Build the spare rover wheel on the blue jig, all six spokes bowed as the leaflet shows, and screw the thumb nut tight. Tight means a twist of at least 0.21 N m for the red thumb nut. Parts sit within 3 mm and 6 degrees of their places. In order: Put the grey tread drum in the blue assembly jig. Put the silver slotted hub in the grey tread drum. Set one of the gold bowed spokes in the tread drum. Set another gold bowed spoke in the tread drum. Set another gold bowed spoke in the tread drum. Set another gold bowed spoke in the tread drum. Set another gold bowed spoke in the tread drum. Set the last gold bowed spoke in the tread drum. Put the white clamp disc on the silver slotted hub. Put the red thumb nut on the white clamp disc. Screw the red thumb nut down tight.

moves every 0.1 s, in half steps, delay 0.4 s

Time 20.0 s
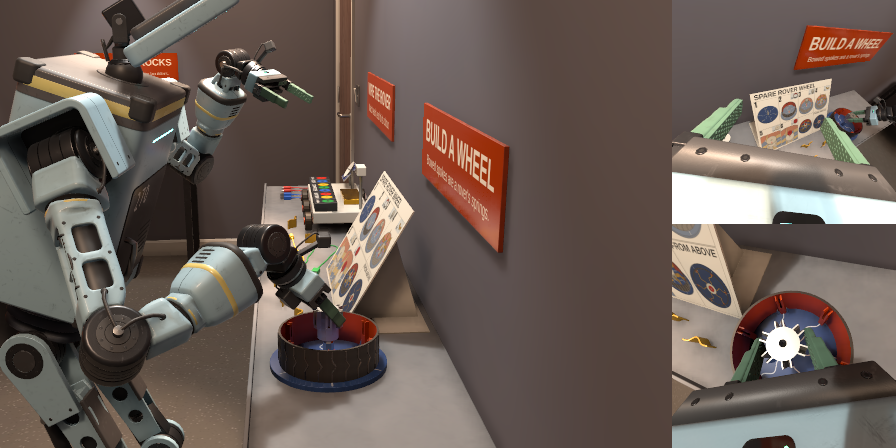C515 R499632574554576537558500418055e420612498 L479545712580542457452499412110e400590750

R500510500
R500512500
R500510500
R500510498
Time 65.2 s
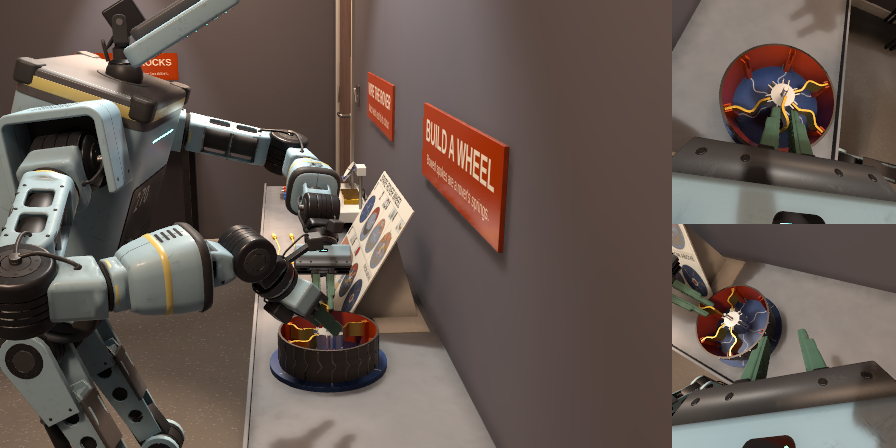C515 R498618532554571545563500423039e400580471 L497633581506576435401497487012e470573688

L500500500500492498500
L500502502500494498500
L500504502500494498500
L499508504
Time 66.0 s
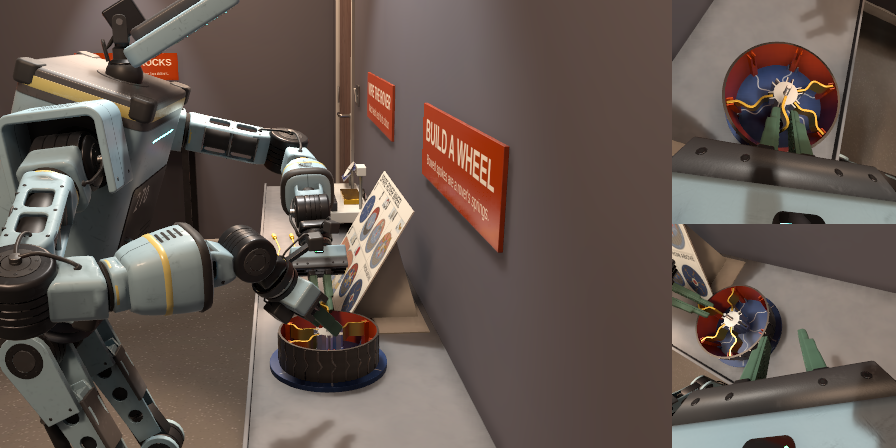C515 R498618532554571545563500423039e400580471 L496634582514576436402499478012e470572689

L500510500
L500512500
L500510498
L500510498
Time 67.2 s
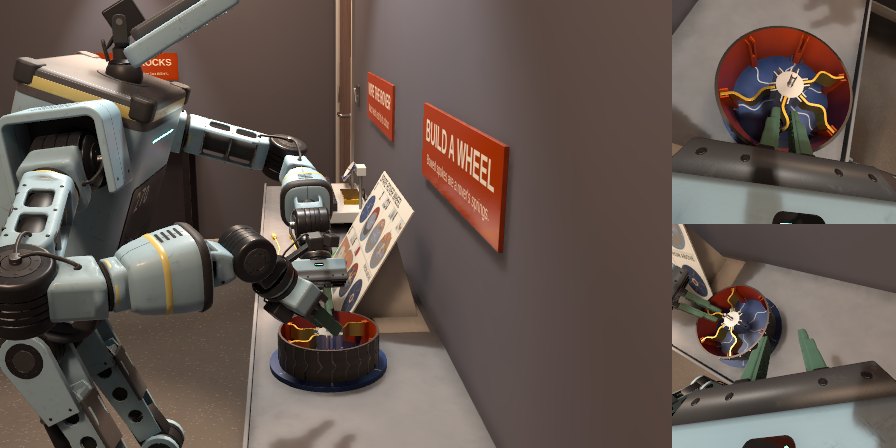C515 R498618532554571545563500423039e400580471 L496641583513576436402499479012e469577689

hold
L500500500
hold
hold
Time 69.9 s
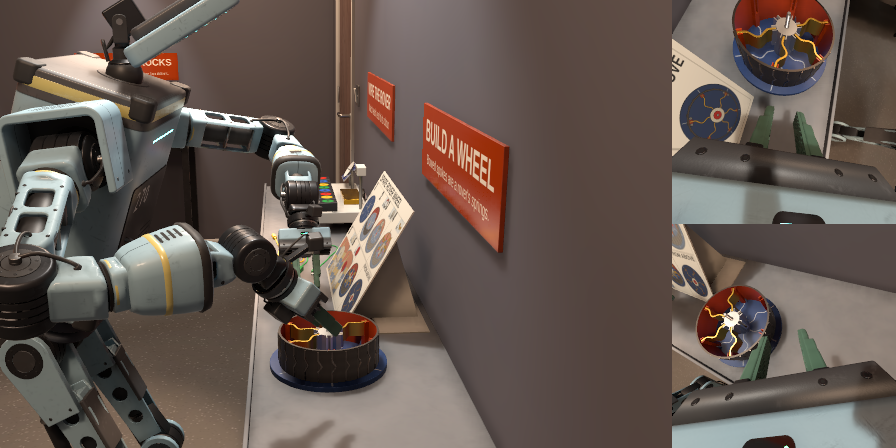C515 R498618532554571545563500423039e400580471 L484634622508578438401500488032e457568723

L468516600502506502500e429492563
L470512600502508500500
L472512600504508501500
L473512598504508501503
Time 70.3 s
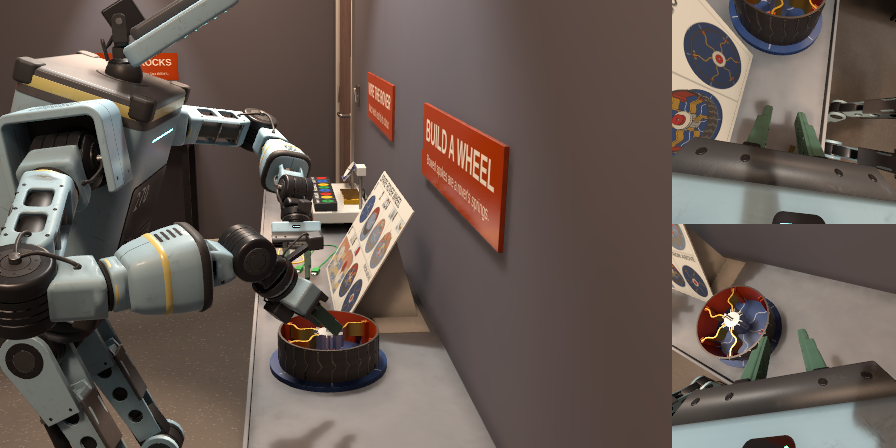C515 R498619532554571545563500423039e400580471 L479637641505579439400501492035e443566739

L473512597502508500500
L474512593502506500500
R500500500 L477510579502506500500
L483508562
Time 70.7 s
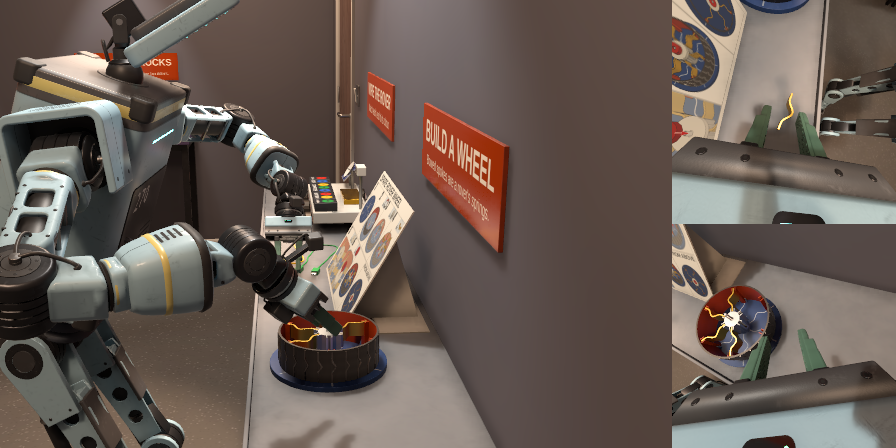C515 R498618532554571545563500423039e400580471 L471640666501580440400500498038e426564750

L489506543502504500500
L492504527
hold
hold
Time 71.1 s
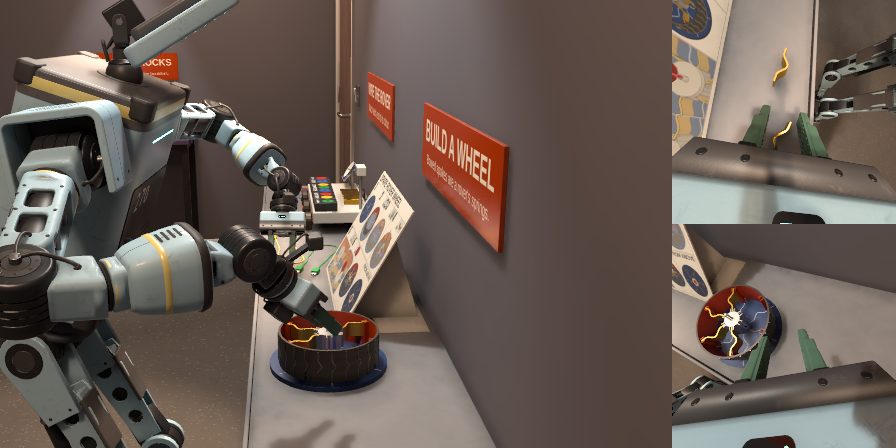C515 R498618532554571545563500423039e400580471 L466642682499581441400500502038e413562755

L500500500
hold
hold
L504516501500500498495
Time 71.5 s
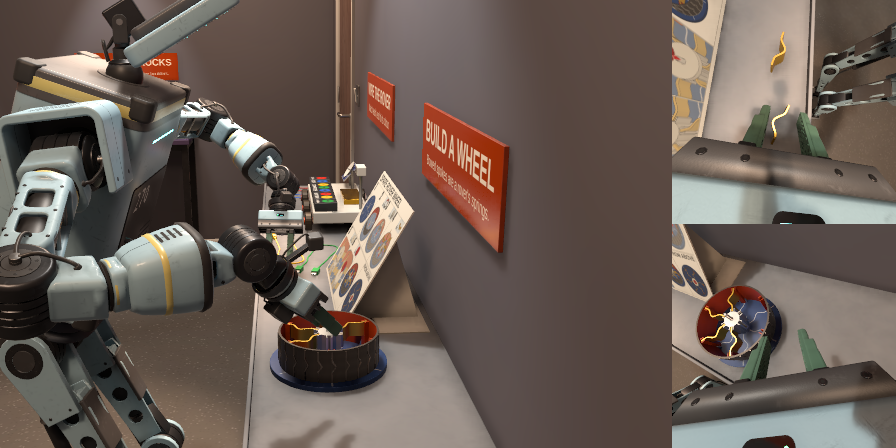C515 R498618532554571545563500423039e400580471 L465642684498581441400500503038e411561756

L508534502498498498492
L506542499
L502540500e520508492
L500532500
L502522500
L500514500
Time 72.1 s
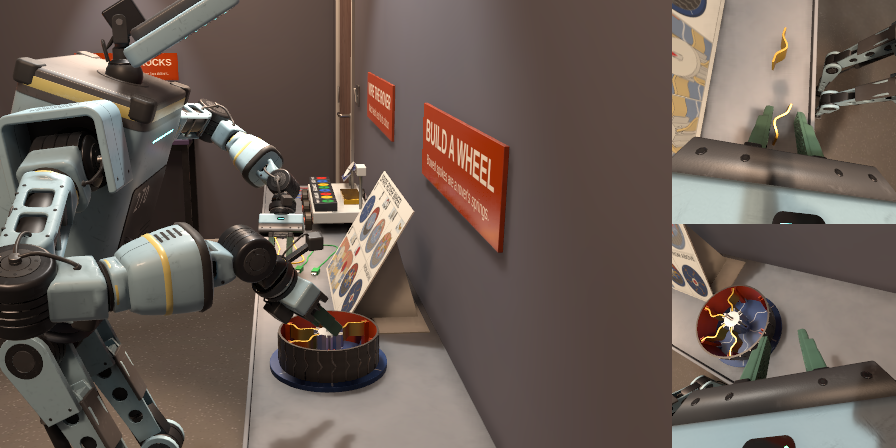C515 R498618532554571545563500423039e400580471 L466647684499581441400501502030e413563755

hold
hold
L500500500500500500470
hold
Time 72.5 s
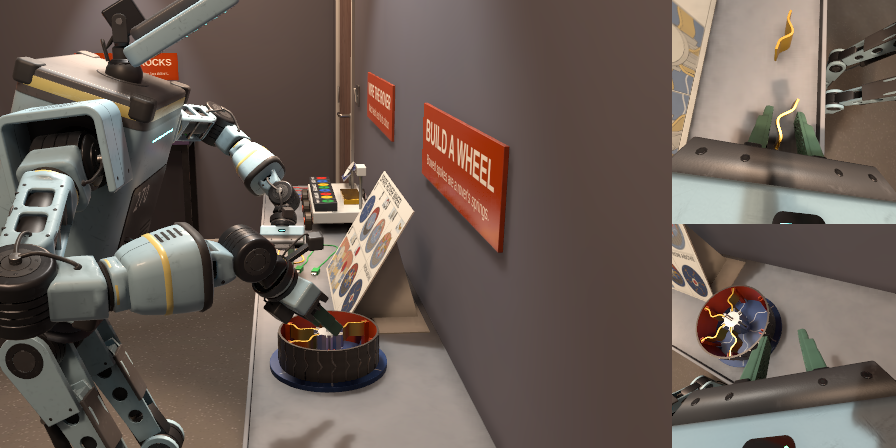C515 R498618532554571545563500423039e400580471 L466653684499581441400501502030e416565754

hold
hold
hold
hold
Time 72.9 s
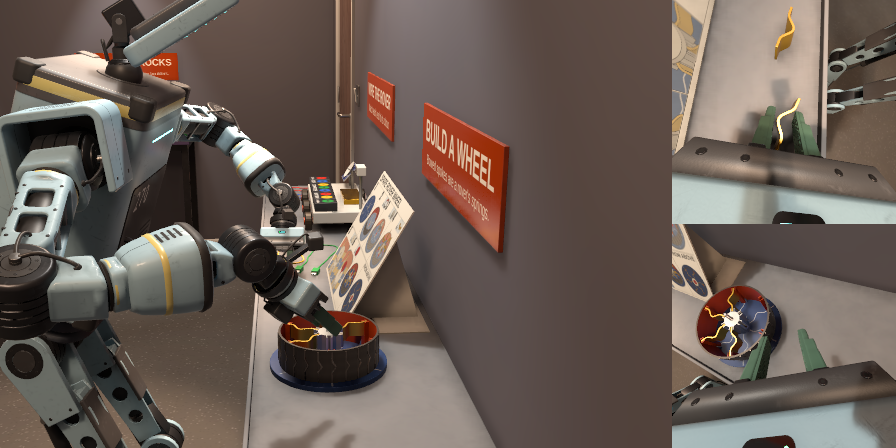C515 R498618532554571545563500423039e400580471 L466653684499581441400501502014e416565754

L500478500
L501456496
L503436484
L507426469
L515436442502500500500
L520456418502498500500
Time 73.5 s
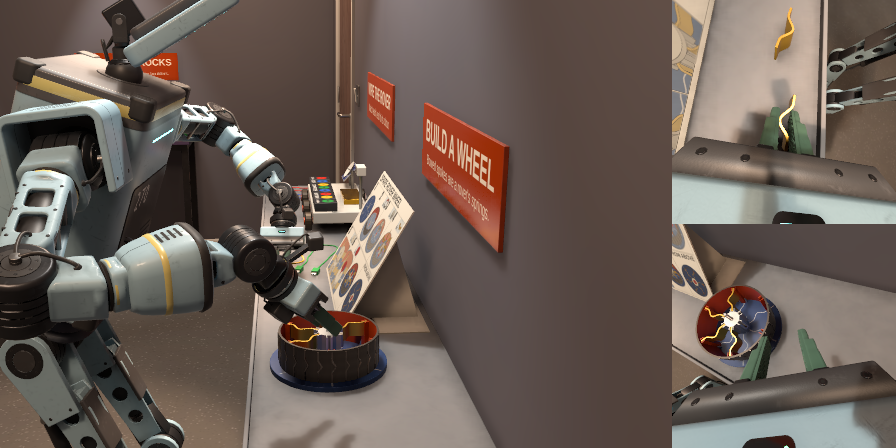C515 R498618532554571545563500423039e400580471 L467648684500581441400501502014e414563755

L525474403
L525484401498496500500e582504460
L526490399
L525490401
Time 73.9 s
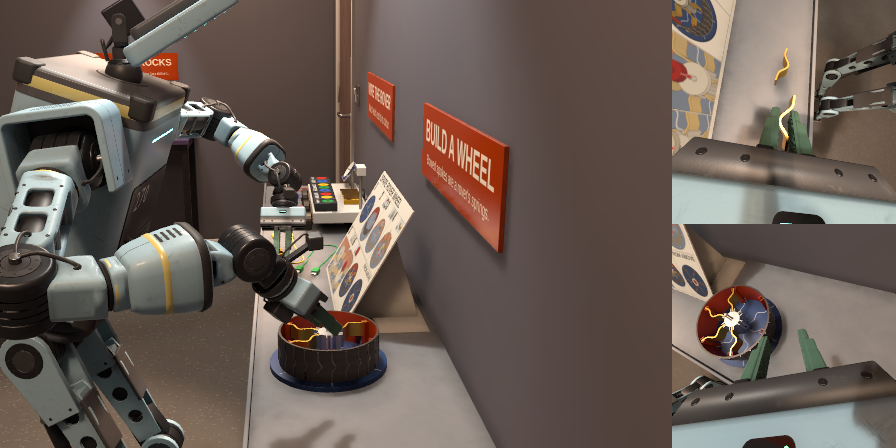C515 R498618532554571545563500423039e400580471 L469636674500581442400501501014e419561754

L528492400500496498500
L528490400
L526490399498496500500e574500430
L525490401
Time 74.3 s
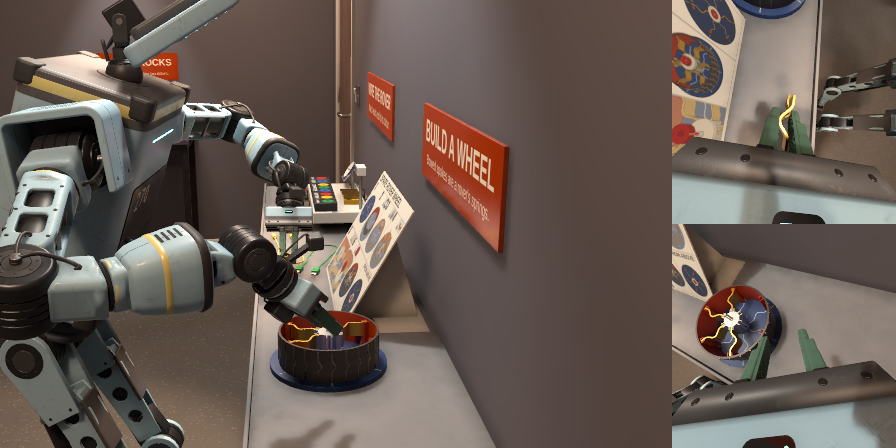C515 R498618532554571545563500423039e400580471 L475633652501581441400501500014e437563744

L525492401500498498500
L525492401500496498500
L528490400
L528490400e548500410
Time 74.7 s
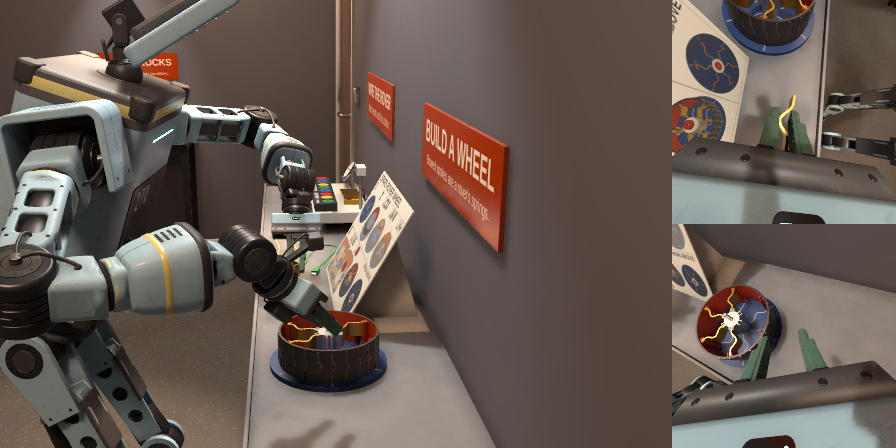C515 R498618532554571545563500423039e400580471 L482630628503580441400501497014e453563729

L526490399500496500500e541496406
L526490399e532500407
L528490400498496498500e526502405
L525494401
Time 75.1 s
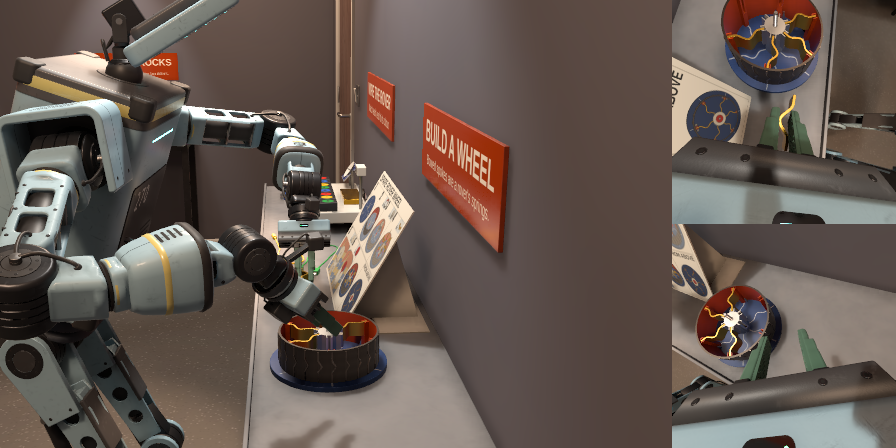C515 R498618532554571545563500423039e400580471 L488629608504581441400502495014e465565710

L527490402500498498500
L527490402500496498500
L525494401
L524500409
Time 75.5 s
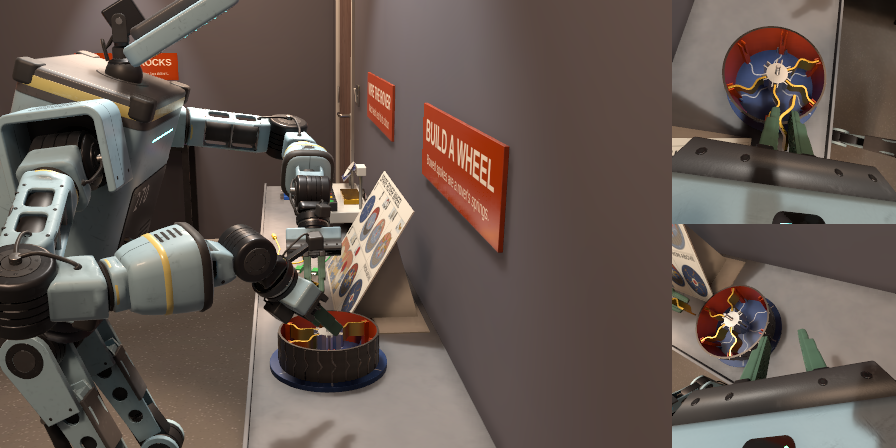C515 R498619532554571545563500423039e400580471 L494627586506580441400502493014e472565689

L519516432498498500500
L513532458
L508536483
L503526497
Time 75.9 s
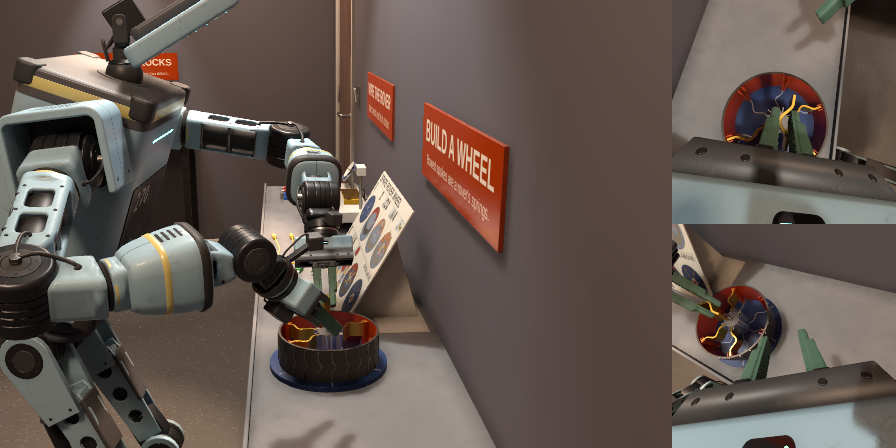C515 R498618532554571545563500423039e400580471 L500626562508581441400503491014e472567667

L500514500
hold
hold
hold
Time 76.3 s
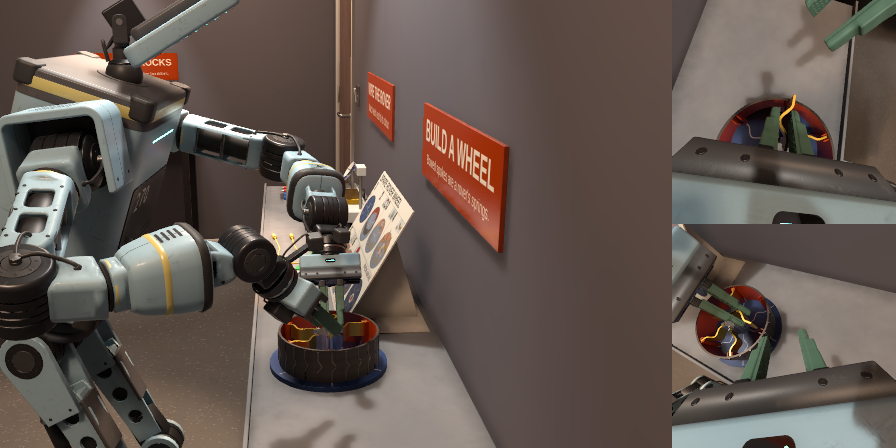C515 R498618532554571545563500423039e400580471 L502631557508580441401503490013e470572660

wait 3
L502502500
L504506501500502502500
L502510498
L500512498
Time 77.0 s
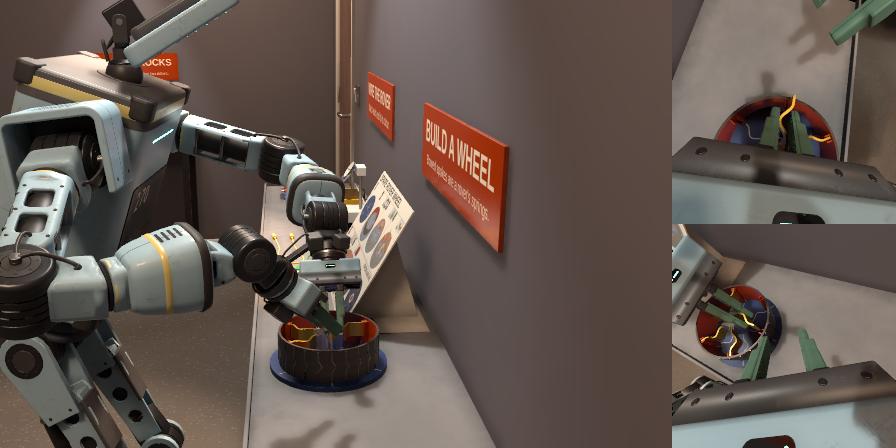C515 R498618532554571545563500423039e400580471 L502632557508580441401503490013e470572659

L501512496
L501510496
L500510498
L500510500
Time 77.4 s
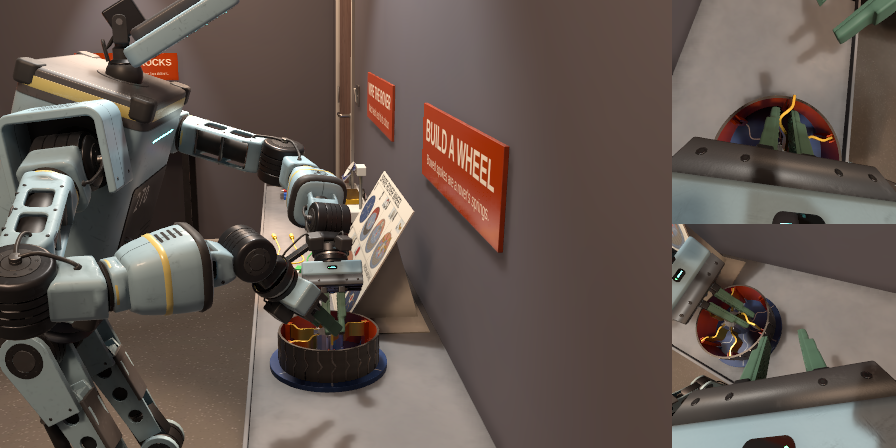C515 R498618532554571545563500423039e400580471 L502634557507580441400502491013e469573659

L500512500
L502512500
L502512500
L502510500500500500500
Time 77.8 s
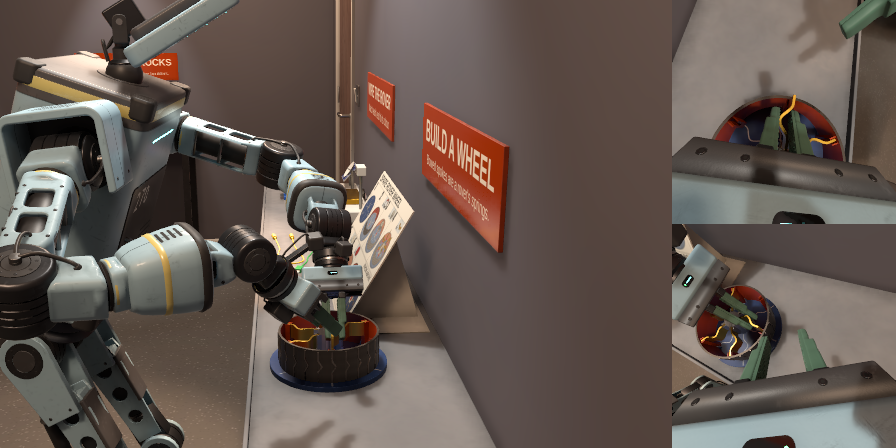C515 R498618532554571545563500423039e400580471 L502636556507580441400502491013e469575658

L502510500
L502510500
L502510500
L502512500
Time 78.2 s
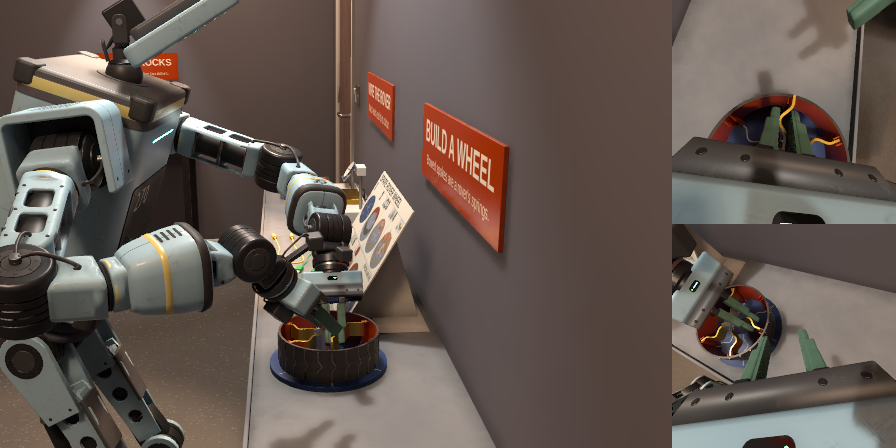C515 R498618532554571545563500423039e400580471 L502639556507580441400502492013e468576657

L502512500
L502512500
L502510500
L502508500
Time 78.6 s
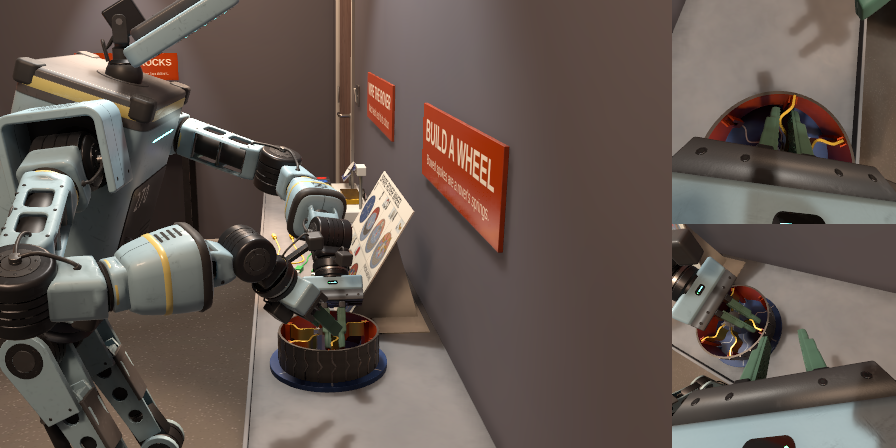C515 R498618532554571545563500423039e400580471 L502641556506580441400502492013e468578657

L502508500
hold
L502500500
hold
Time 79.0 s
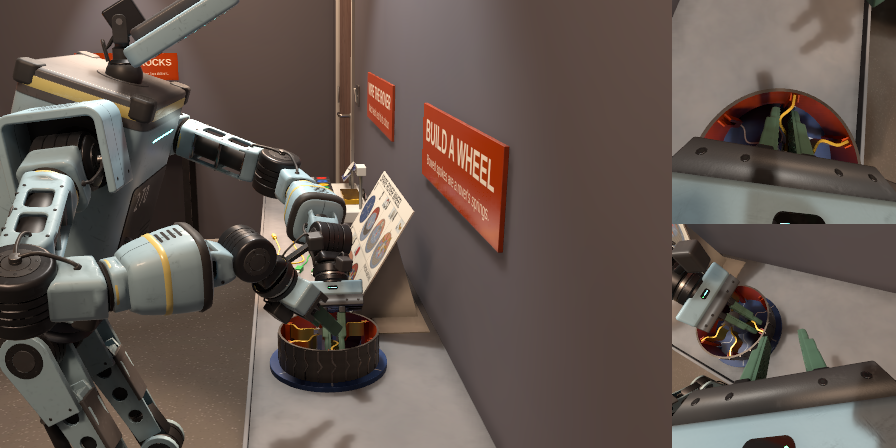C515 R498618532554571545563500423039e400580471 L502643556507580441400502492013e467579656

hold
hold
hold
hold
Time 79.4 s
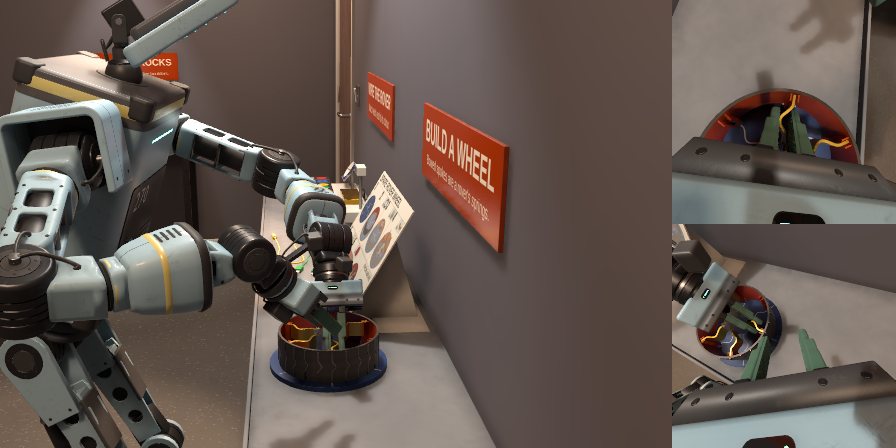C515 R498619532554571545563500423039e400580471 L502643556506580441400502492013e467579656

L500500500500500500512
hold
L500500498
hold
hold
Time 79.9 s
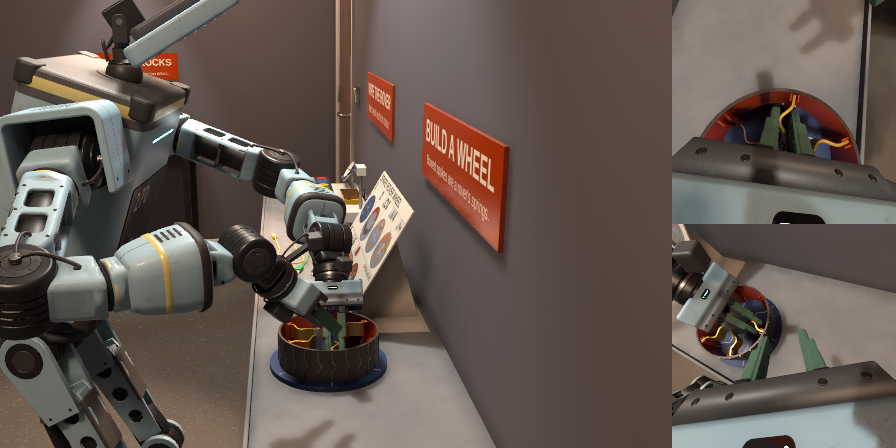C515 R498618532554571545563500423039e400580471 L502643556507580441400502492022e467579656

hold
L500480500
R499500504 L499456504
R495502522500496500500 L499432512500498500500
R491508543498492502500 L496424528500494500503
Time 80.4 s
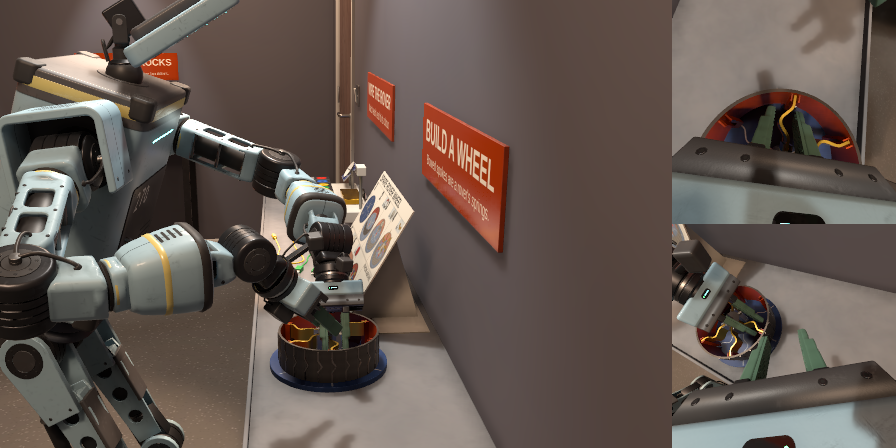C515 R498618532554571545563500423039e400580471 L502643556507580441400502492025e467579656

R486514565495490503500 L496444558500488500500
R482518584495486503500 L495472589500482500500
R479520598495484503500 L494492605500478500500
R478520602495484503500 L491500607500478502503
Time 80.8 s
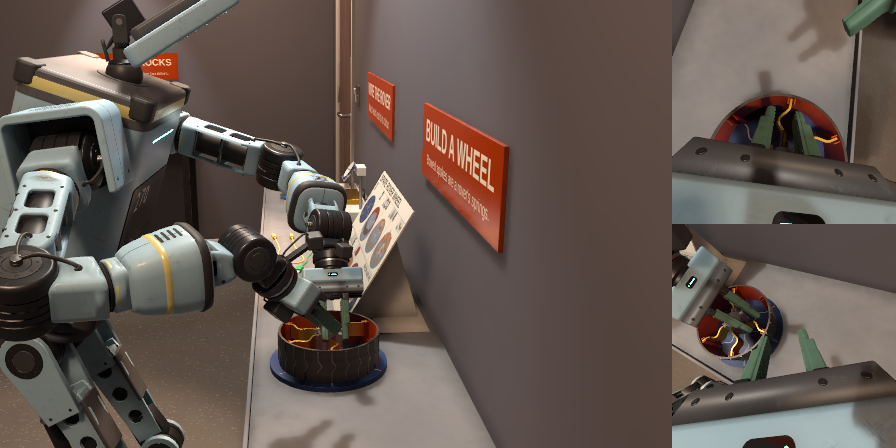C515 R498619535553571546565500424039e401583472 L502632558507580441400502491026e471571662

R476520601495484503500 L491506607500478502500
R476520601495482503500 L493506607500476500500e483492599
R478520604495482503500 L493506607500476500500e477494595
R478518604495484503500 L493506607500478502504e470500594
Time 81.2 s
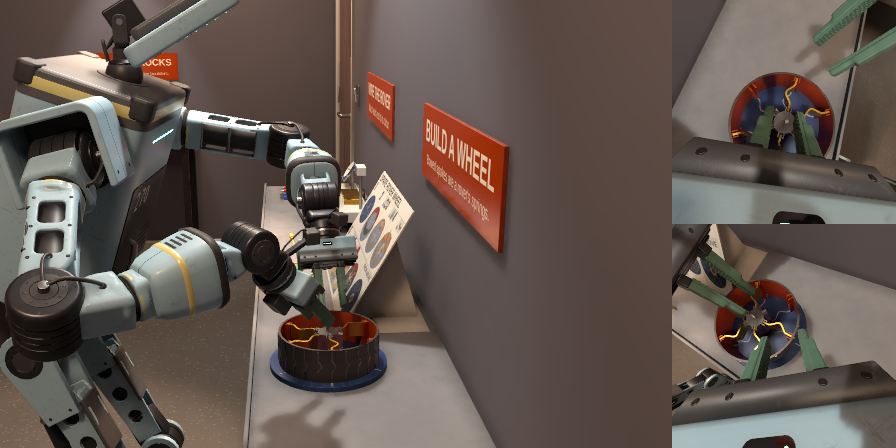C515 R493623557546574549574499432039e409595480 L500626580517580442403502475031e472565684

R476520601495484503500 L491508607500478502500e464506592
R478518602495482503500 L493504607500478500500e456504591
R478522602495482503500 L491508607502476500500e450504588
R478518602495482503500 L493504607500476500504e445500584
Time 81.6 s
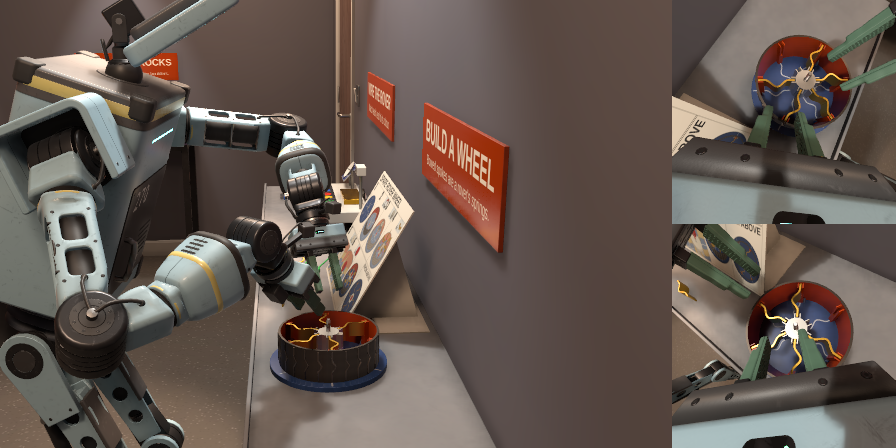C515 R488627576539576552581498441039e420606493 L499627600526580445408502460035e467564706

R476520601495484503500 L493506607500478500500e440498581
R476520603495484503500 L493506607500478500500e434498578
R478518604495482503500 L491504607500476500500e430494571
R478520602495482503500 L491506607500476502504
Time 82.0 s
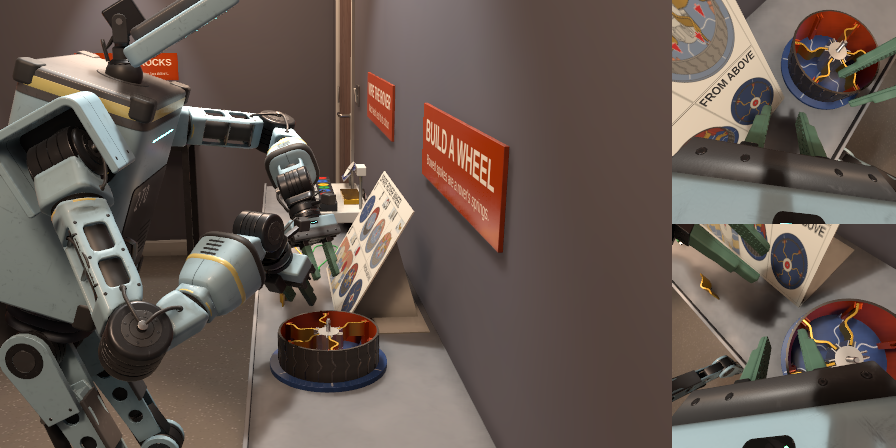C515 R483631599530579553588498453039e430614509 L497628624535580450417502444039e456565725

R478518602495484503500 L493504607500478500500
R477520599495484503500 L491506607500478500500
R477518599495482503500 L491504607500478500500
R478518593497484503500 L493504607500476500504
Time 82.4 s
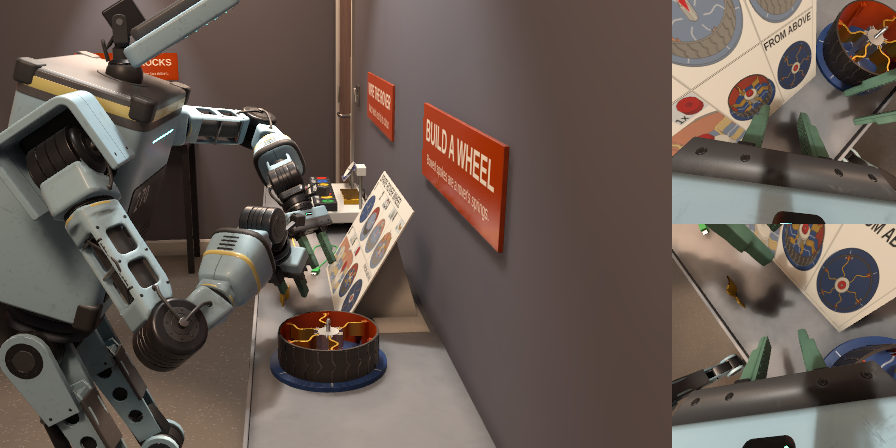C515 R477635621522582554594498465039e438618528 L494629647543579457428501431043e440564741

R483514580498488502500 L493506607500476500500
R487510563498490502500 L493504607500478500500
R489506541498492502500 L495504607500478502500
R495504525 L499506608500476502505
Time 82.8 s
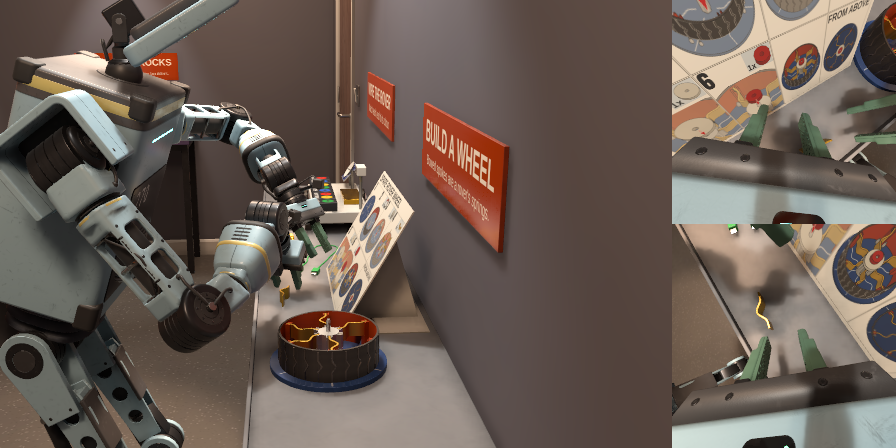C515 R471639646512584552598500478039e442618546 L492630674551579466443501418047e422562752

R497502512500498500500 L510506606500474500500
L522508605500474500506
L540510601500472500500
L553512595500472500507
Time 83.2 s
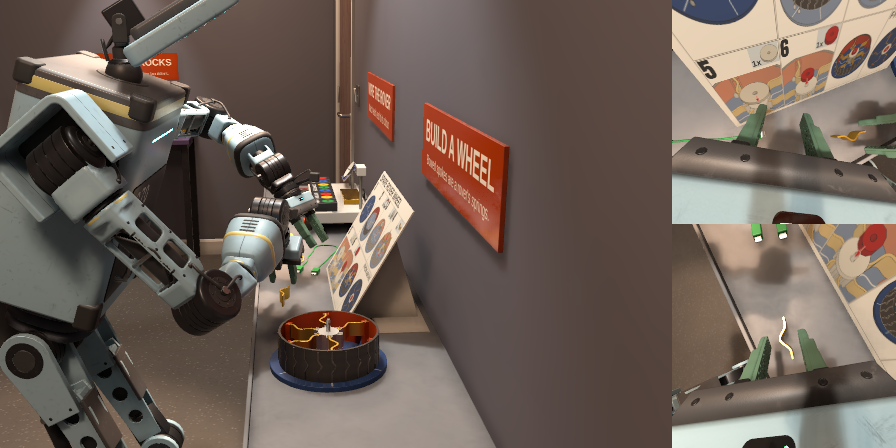C515 R469641656508585551599500484039e444616556 L491631698555580475458500409052e405559757

L568512584500474500500
L578512576500474500506e551502491
L584514567500474500500e565502485
L589510562500476498507e565510481
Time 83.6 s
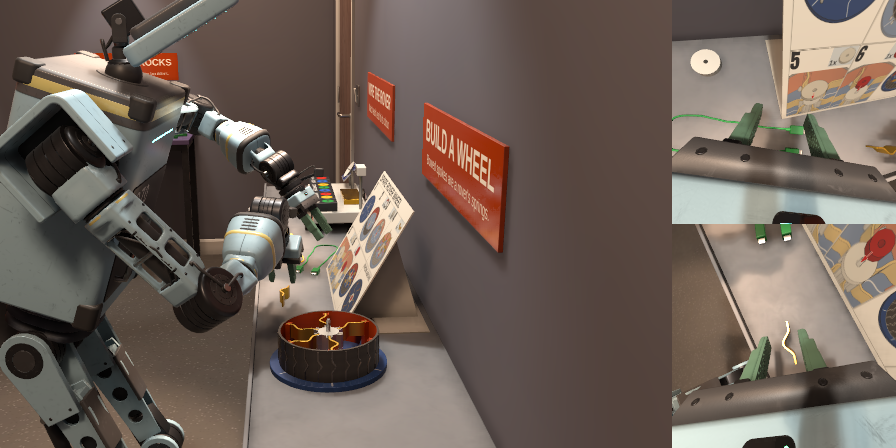C515 R469641656508585552599500485039e444616556 L496633718559579485475500403065e402558758

L586516557500478500500e569516476
L582518555500478500500
L563530540500482500500
R500502500 L538542524500490500500
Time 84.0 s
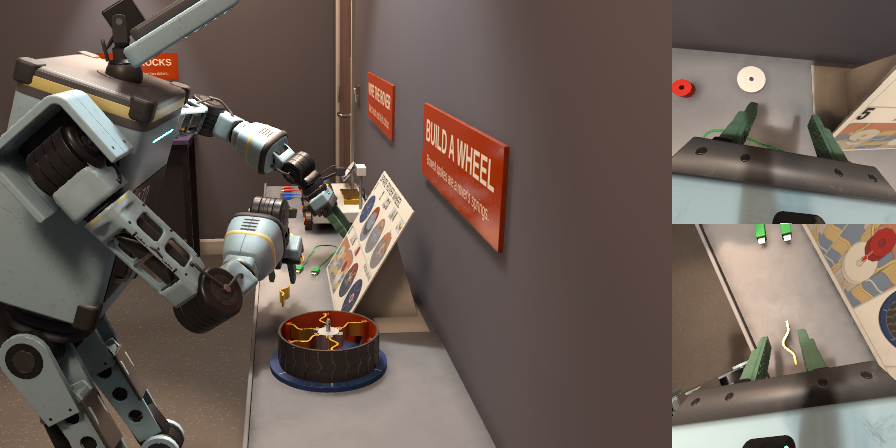C515 R469641656508585552599500484039e444616556 L513636734561579496494500400078e415559755

L518538512
L505526503500498500500
L500514500
hold
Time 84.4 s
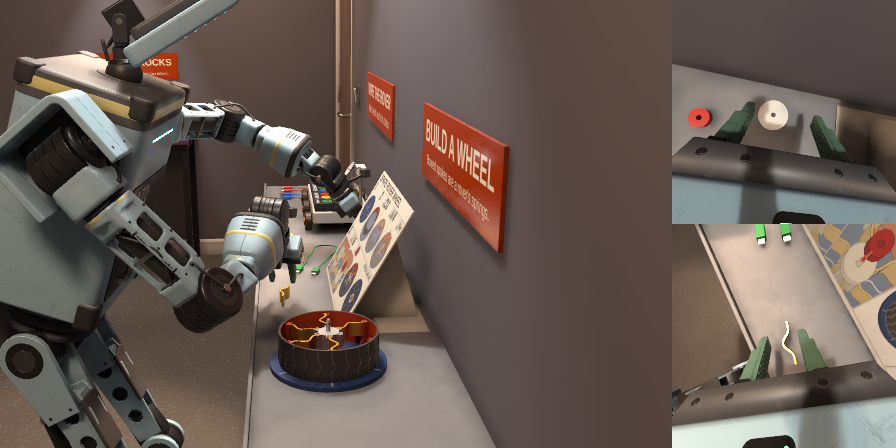C515 R469641656508585552599500484039e444616556 L528641745561579504508499400078e427564750

hold
hold
hold
hold
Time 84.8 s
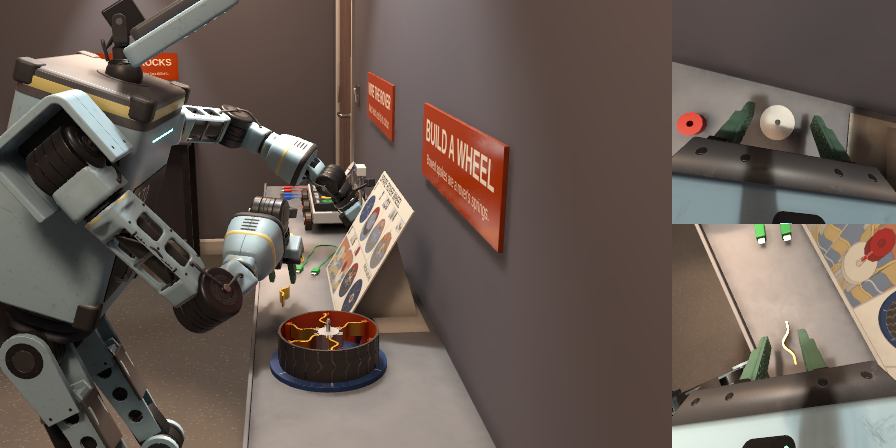C515 R469641656508585552599500484039e444616556 L530646746561579505509499400078e429565749

hold
R500500498
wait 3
R500516500500498500494
R500530500502496500491
R498538500
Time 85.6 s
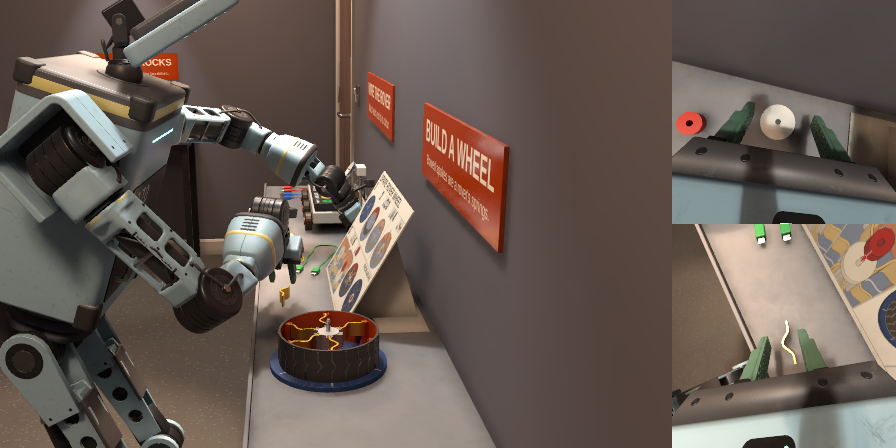C515 R469641656508585552599500484039e444616556 L530646746561579505509499400078e429565749

R500536500
R500530500
R500520500
hold
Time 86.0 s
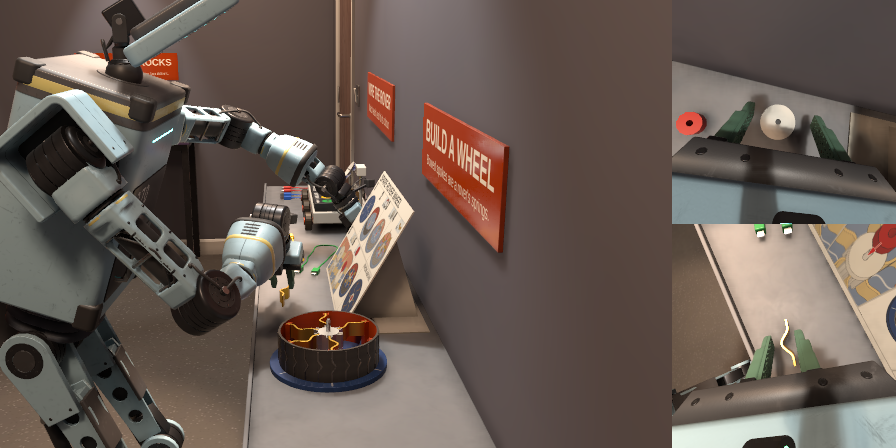C515 R469648656507585552599500486030e443617555 L530646746561579505509499400078e429565749

R500502500
R500500500500500500470
hold
hold
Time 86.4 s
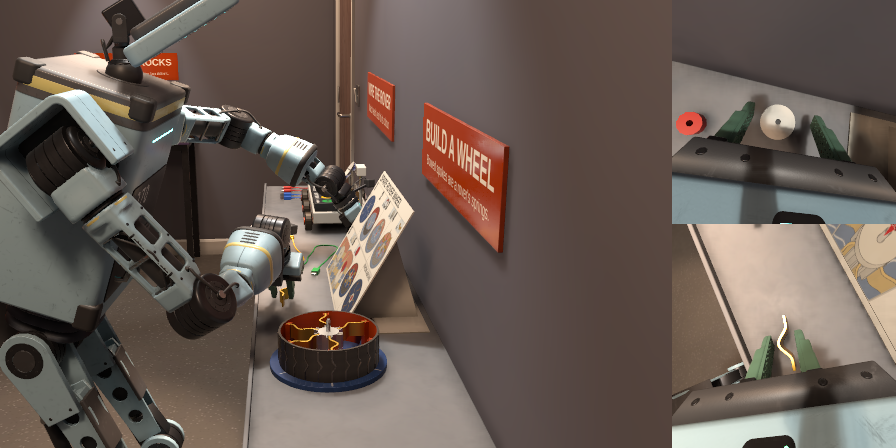C515 R469651656507585552599500486030e441619555 L530646746561579505509499400078e429565749

hold
hold
hold
R500478500
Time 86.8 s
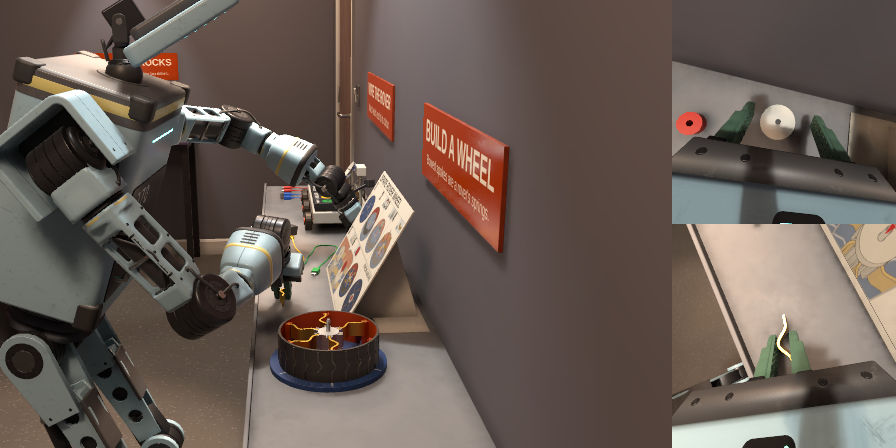C515 R469651656507585552599500486013e441619555 L530646746561579505509499400078e429565749

R503458495500504500500e505496503
R513456478498516500500
R521466460500526500500
R528474447500532500500
R531482441500536500500
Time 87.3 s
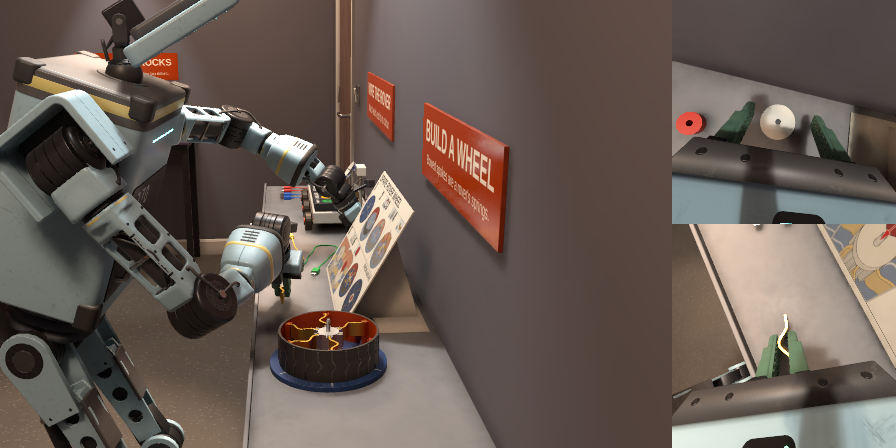C515 R470645655508585552599500483012e442618555 L530646746561579505509499400078e429565749

R531486441500538500500
R531486441498538500500
R531486441498536500500
R529486441500536500500
